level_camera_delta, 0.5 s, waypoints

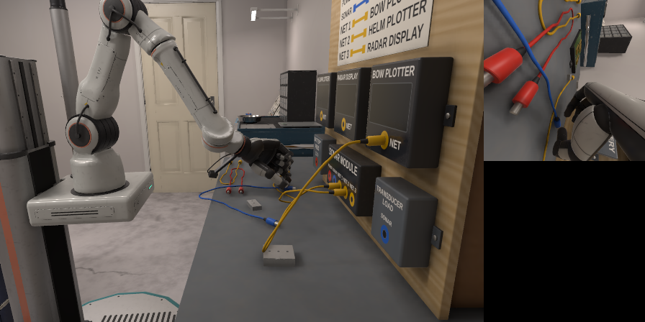R 151 302 937, 77 60 -22, 27 1 96, 15, tips 24 41 155, 24 92 156, 9 62 106, -14 57 94, -30 56 85. Base. Camera 1175, 0 23 97, 100 1 0

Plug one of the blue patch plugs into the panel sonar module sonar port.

R500518500500500499501i500500500m500500500r500500499l500500500 B500500500
